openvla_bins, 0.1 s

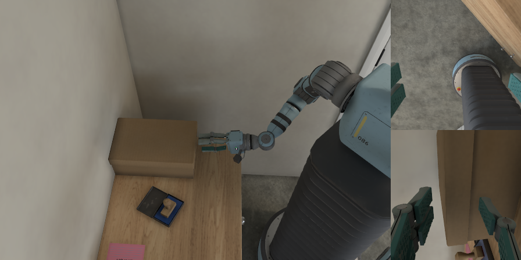R 35 54 1426, -98 6 20, 19 58 79, 58. L 292 527 887, 2 58 82, -66 -61 45, 120. Camera 1307, -2 -58 -82

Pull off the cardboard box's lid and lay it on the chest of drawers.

128 128 128 128 128 128 129 128 128 128 128 128 128 255
